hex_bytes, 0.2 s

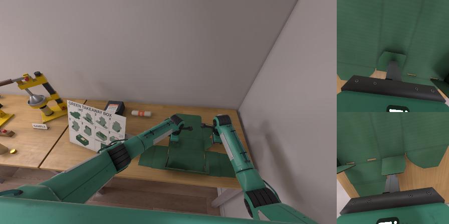R 286 785 453, 2 100 -1, 12 0 99, 0. L 41 831 486, -1 100 0, -11 0 -99, 0. Base. Camera 1732, 0 74 67, 100 0 0

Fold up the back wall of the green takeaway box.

9917FE80C800800800FFD7FA7FE801800800800FFC800800800
